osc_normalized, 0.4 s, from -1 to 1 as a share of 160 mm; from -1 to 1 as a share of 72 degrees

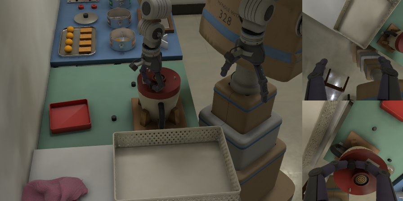R 385 -121 184, 0 0 -100, -4 -100 0, 13, tips 0 -18 129, 0 12 131. L 332 223 381, 0 0 -100, 0 -100 0, 126, tips 0 75 146, 0 -74 147. Base. Camera 1102 774 1103, -47 -59 -65, -78 63 0

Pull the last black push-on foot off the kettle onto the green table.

[0.000, 0.000, 0.067, 0.000, 0.000, 0.000, 1.00, 0.000, 0.000, 0.000, 0.000, -0.001, -0.006, -0.002, 0.003, 0.000, 0.000, 0.000, 0.000, -1.00, 0.000, 0.000, 0.000, 0.000, 0.000, 0.000, 0.000, 0.000, 0.000]
